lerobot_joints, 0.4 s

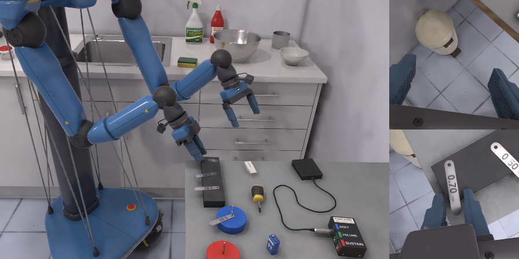R joints -28 14 112 -7 -93 10, 558 4 889, 54 14 -83, 26 -96 1, 26. L joints 1 21 114 0 -104 155, 611 227 946, 52 1 -85, -34 -92 -22, 94. Torso joints 596. Camera 1013 -788 1545, -44 73 -52, 84 54 4
{"right_j1.pos": -27.6, "right_j2.pos": 14.5, "right_j3.pos": 111.6, "right_j4.pos": -7.1, "right_j5.pos": -93.1, "right_j6.pos": 9.8, "right_grip.pos": 27, "left_j1.pos": 1.3, "left_j2.pos": 21.3, "left_j3.pos": 114.4, "left_j4.pos": 0.2, "left_j5.pos": -104.1, "left_j6.pos": 155.4, "left_grip.pos": 100, "t1.pos": 595.6}

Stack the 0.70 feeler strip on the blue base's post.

{"right_j1.pos": -27.3, "right_j2.pos": 14.6, "right_j3.pos": 111.6, "right_j4.pos": -6.5, "right_j5.pos": -93.1, "right_j6.pos": 9.8, "right_grip.pos": 0, "left_j1.pos": 1.2, "left_j2.pos": 21.4, "left_j3.pos": 114.3, "left_j4.pos": 0.2, "left_j5.pos": -104.1, "left_j6.pos": 155.4, "left_grip.pos": 100, "t1.pos": 595.6}
